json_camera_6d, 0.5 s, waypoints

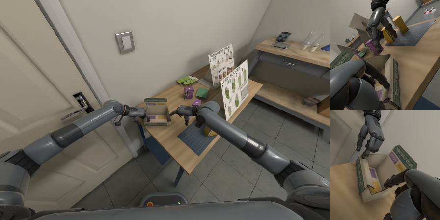R 90 55 706, -19 55 82, -80 -57 20, 71, tips 16 -13 122, 29 105 124, 6 43 76, -13 40 68. L -138 73 714, 17 60 78, -92 38 -9, 24, tips 16 -18 124, 26 -74 125, 6 -44 75, -13 -41 67. Base. Camera 638, 0 -67 -75
{"right": {"position": [0.090, 0.055, 0.706], "rotation": [-0.569, 0.616, -0.544, -0.801, -0.566, 0.197], "gripper": 0.071, "thumb": [0.016, -0.013, 0.122], "index": [0.029, 0.105, 0.124], "middle": [0.006, 0.043, 0.076], "ring": [-0.013, 0.040, 0.068]}, "left": {"position": [-0.138, 0.073, 0.714], "rotation": [0.354, 0.699, -0.621, -0.919, 0.383, -0.092], "gripper": 0.024, "thumb": [0.016, -0.018, 0.124], "index": [0.026, -0.074, 0.125], "middle": [0.006, -0.044, 0.075], "ring": [-0.013, -0.041, 0.067]}, "base": [0.000, 0.000, 0.000]}

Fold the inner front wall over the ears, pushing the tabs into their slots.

{"right": {"position": [0.090, 0.055, 0.709], "rotation": [-0.567, 0.615, -0.547, -0.802, -0.563, 0.198], "gripper": 0.071, "thumb": [0.017, -0.013, 0.122], "index": [0.029, 0.105, 0.124], "middle": [0.006, 0.043, 0.076], "ring": [-0.013, 0.040, 0.067]}, "left": {"position": [-0.138, 0.084, 0.719], "rotation": [0.352, 0.697, -0.625, -0.924, 0.364, -0.114], "gripper": 0.025, "thumb": [0.017, -0.018, 0.124], "index": [0.026, -0.076, 0.125], "middle": [0.006, -0.044, 0.074], "ring": [-0.013, -0.041, 0.067]}, "base": [0.000, 0.000, 0.000]}
